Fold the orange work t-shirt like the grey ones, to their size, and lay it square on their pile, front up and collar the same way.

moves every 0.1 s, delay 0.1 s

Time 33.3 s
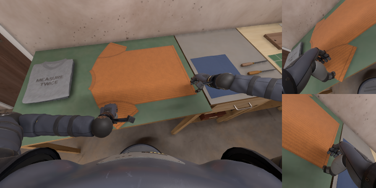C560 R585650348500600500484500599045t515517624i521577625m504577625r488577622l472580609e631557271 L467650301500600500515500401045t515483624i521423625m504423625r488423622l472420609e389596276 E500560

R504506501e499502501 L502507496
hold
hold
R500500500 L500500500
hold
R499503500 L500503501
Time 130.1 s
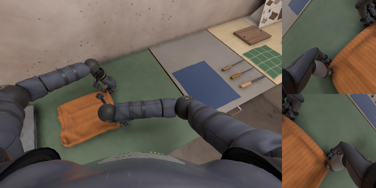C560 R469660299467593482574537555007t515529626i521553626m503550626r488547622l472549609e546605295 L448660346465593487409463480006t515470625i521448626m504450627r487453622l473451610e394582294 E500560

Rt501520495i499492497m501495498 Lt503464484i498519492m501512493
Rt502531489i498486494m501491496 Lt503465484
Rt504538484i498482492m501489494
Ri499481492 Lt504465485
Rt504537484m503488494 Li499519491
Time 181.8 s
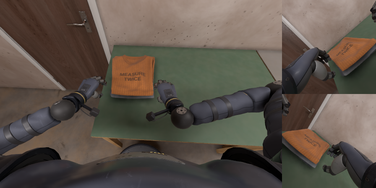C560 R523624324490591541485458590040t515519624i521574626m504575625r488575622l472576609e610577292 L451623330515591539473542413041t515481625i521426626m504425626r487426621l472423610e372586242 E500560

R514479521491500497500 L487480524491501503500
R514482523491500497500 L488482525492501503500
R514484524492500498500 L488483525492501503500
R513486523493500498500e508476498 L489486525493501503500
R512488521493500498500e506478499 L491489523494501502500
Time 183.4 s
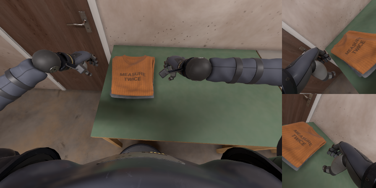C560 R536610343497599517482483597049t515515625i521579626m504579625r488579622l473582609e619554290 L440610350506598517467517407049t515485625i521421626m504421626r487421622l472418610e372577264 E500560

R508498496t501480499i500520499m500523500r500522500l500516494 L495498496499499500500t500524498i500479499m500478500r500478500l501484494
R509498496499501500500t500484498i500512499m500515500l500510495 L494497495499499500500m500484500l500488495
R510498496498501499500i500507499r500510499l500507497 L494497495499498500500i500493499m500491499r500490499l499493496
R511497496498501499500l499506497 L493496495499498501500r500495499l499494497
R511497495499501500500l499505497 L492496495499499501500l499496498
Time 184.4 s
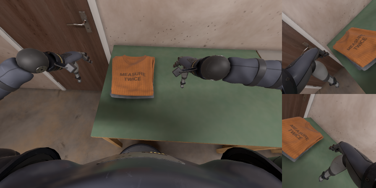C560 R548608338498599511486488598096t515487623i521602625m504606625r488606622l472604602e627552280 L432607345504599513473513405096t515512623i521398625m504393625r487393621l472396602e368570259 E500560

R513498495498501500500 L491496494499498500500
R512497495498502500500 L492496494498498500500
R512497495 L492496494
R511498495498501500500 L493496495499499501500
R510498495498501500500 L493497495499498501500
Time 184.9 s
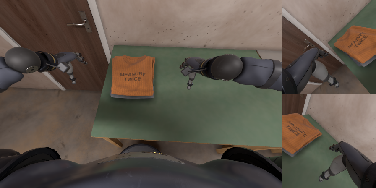C560 R554606335499600508489492599096t515487623i521602626m504606625r488606622l472605602e631550273 L428604342503599510475511404096t515512623i521398626m504393625r487393621l472396602e365564255 E500560

R510498496 L494497496499498500500
R508498497499501499500 L495497496
R507498497 L496498497499499500500
R505499498499501500500 L496498498
hold
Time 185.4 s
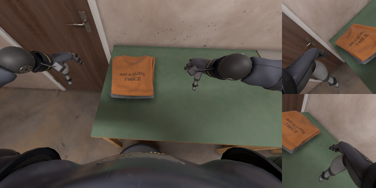C560 R559605333500600506490494599096t515487623i521602626m504606625r488606622l472605602e633549268 L425603340502600509478509403096t515512623i521398626m504393625r487393621l472396602e364561252 E500560

R501500500
hold
hold
hold
hold
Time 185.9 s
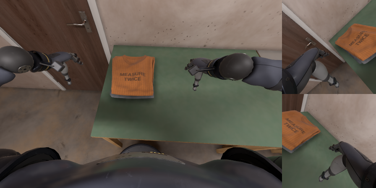C560 R559605333500600506491494599096t515487623i521602626m504606625r488606622l472605602e633549267 L425603340502600509478509403096t515512623i521398626m504393625r487393621l472396602e364560252 E500560

hold
hold
hold
hold
hold
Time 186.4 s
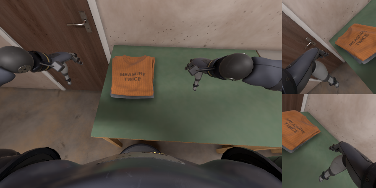C560 R559605333500600506491494599096t515487623i521602625m504606625r488606622l472605602e633549267 L425603340502600509478509403096t515512623i521398626m504393625r487393621l472396602e364560252 E500560

done
